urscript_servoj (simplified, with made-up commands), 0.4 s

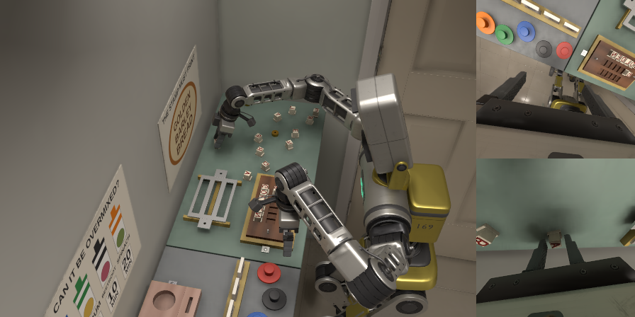R joints 92 51 -85 78 84 -77 -162, 585 -320 29, 34 6 -94, -16 99 0, 35. L joints 155 50 -117 106 -45 104 -124, 325 229 242, 0 0 -100, 7 -100 0, 110. Torso joints 368. Base. Camera 345 1084 1382, 8 -70 -71, -99 -10 -2
right: servoj([1.6058, 0.8982, -1.4882, 1.3659, 1.4643, -1.3502, -2.8298])
right: rq_move(174)
left: servoj([2.7070, 0.8679, -2.0434, 1.8548, -0.7917, 1.8189, -2.1642])
left: rq_move(0)
set_torso([0.368])
set_base([0.000, 0.000, 0.0000])

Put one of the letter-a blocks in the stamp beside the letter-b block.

right: servoj([1.6035, 0.8983, -1.4881, 1.3670, 1.4630, -1.3482, -2.8289])
right: rq_move(255)
set_base([0.000, 0.000, -0.0005])
